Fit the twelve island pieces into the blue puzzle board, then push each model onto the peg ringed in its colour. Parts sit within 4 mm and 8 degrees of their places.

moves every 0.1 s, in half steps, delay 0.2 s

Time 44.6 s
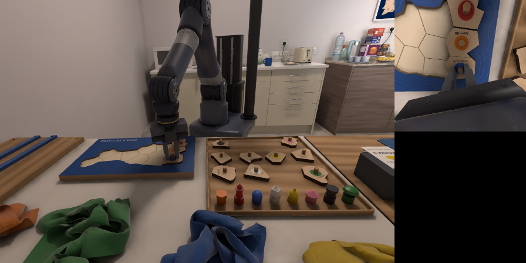C524 R478586389499600509596499527021e501473445

R525466503498486499500
R549470508497472498500
R570476509495458497500
R581486511496446495500
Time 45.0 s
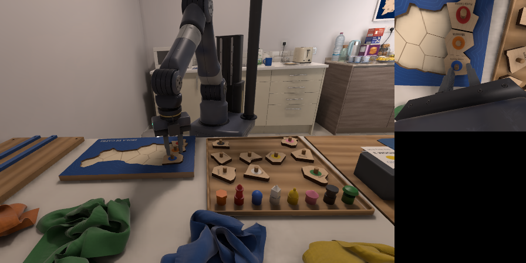C524 R482581390499600508594499534030e503471448

R585494509496442495500
R586498510493442495500
R583502511495444497500
R577504509495446497500
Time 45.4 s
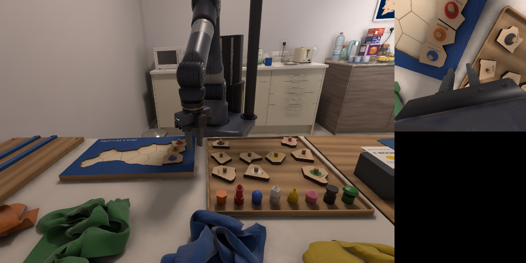C524 R499578392499600504573498568030e511467453

R567508506497456498500
R553510506497470498500
R534514504498484499500
R518514506498494499500
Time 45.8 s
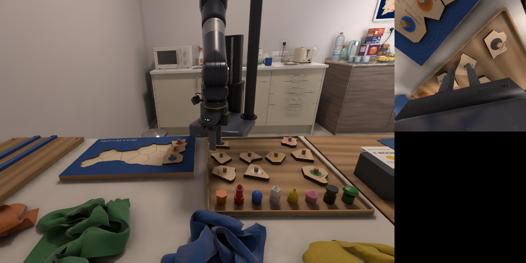C524 R515580393499600501543499590030e517465456

R506508502
hold
hold
hold
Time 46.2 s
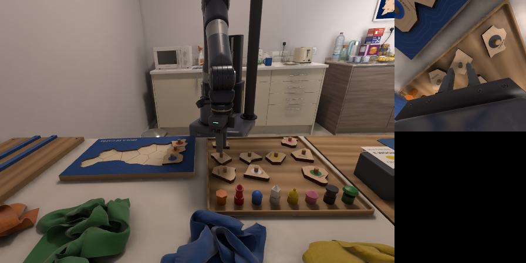C524 R519582394500600500539500592030e519465456

R499508502
R500518503
R500524503
R499524502500500500492
R499518502
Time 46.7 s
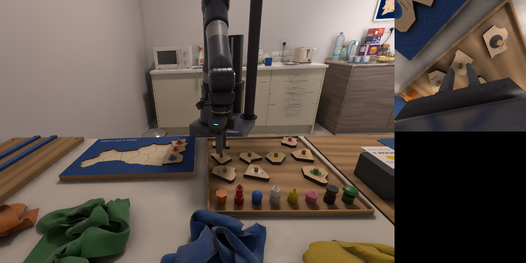C524 R519584394500600500539500592030e519466454

R500512500
hold
hold
R499498502500500500477
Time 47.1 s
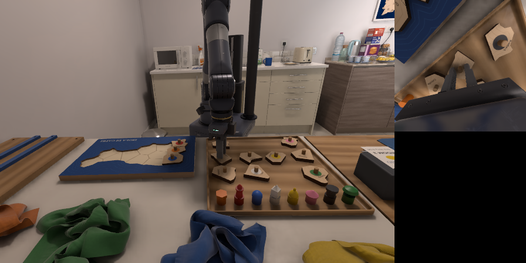C524 R519588394500600500539500592022e519467451

hold
hold
hold
hold
